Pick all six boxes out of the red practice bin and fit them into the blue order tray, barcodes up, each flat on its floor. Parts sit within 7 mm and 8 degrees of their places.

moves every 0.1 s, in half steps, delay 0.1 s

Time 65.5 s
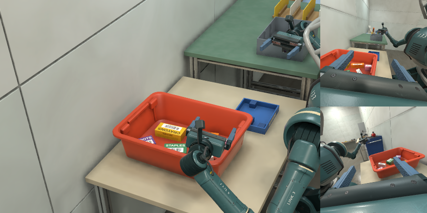C533 R600722674433507426426499567110e685767685 L531724561539507592590516460110e558771486

hold
R500496500 L500496500
R500486500e500486500 L500486500e500486500
R500472500e502470499 L500470500e500470500
R500458500e500458500 L500458500e500458500
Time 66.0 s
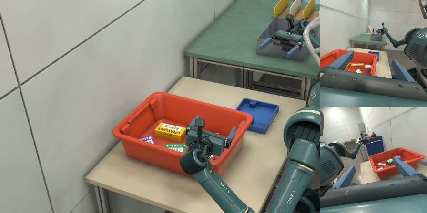C533 R600718674433507426426499567110e685764685 L531721561539507592590516460110e558768485

R500448500e498452504 L500450500e496452498
R500448500e498452504 L500448500e494452499
R500456500e498458501 L500454500e498456501
R500460500e499458498 L500460500e501458502
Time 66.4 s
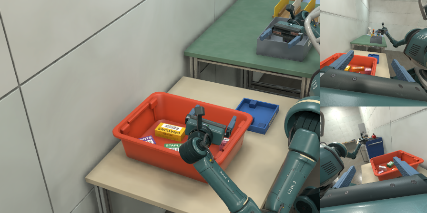C533 R600708674433507426426499567110e685754686 L531710561539507592590516460110e557758485

R500456500e500456500 L500458500e500458500
R500456500e500456500 L500458500e500458500
R500458500e500458500 L500456500e500458500
R500458500e500458500 L500458500e500458500
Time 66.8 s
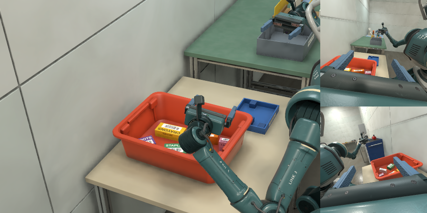C533 R600699674433507426426499567110e685745686 L531701561539507592590516460110e557749485

R500458500e500458500 L500458500e500458500
R500458500e500458500 L500460500e502458499
R500466500e502462496 L500466500e503462500
R500478500e503472495 L500478500e507472502
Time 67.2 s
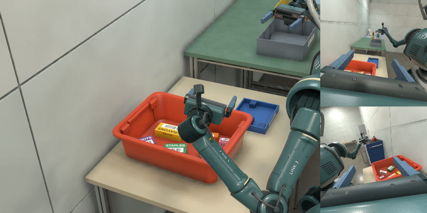C533 R600690674433507426426499567110e685736686 L531693561539507592590516460110e557740485

L500490500
hold
hold
hold
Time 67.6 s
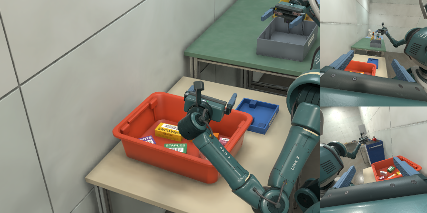C533 R600689674433507426426499567110e685735685 L531692561539507592590516460110e558739486

hold
B500501502
B501504512
B502510527
B503516544
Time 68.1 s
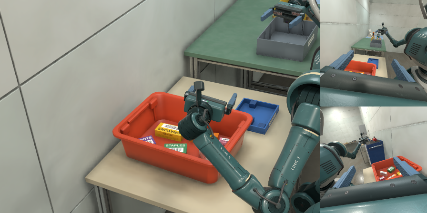C533 R597689672434507425425499566110e680735685 L530691558537507593591516462110e560739481

B503522558
B503525566
B504526569
B504525568
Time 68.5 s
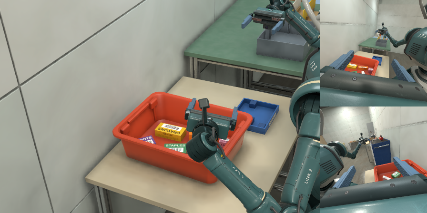C533 R573689656448507415414499552110e651735683 L527692532520507598596516479110e570739460

B503522562
B503518550
B502513534
B501506517
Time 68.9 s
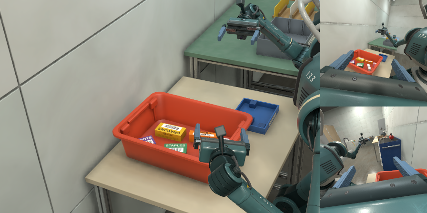C533 R553689636464507407407499536110e627735677 L529692506504506600599516495110e582739445

hold
hold
hold
hold
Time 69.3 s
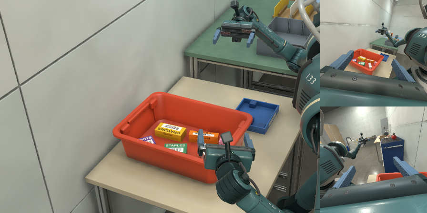C533 R551689635465507407406499535110e627735677 L529692504502507600599516497110e583739444

hold
hold
R498474501501504497460
R496456501504508492460
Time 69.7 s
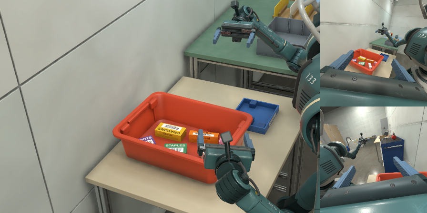C533 R551689635465507407406500535109e626734678 L529692504502507600599516497110e583739444

R490480501509516482460
R484524501512522477460
R482550502513524475460
R484558503513526473468
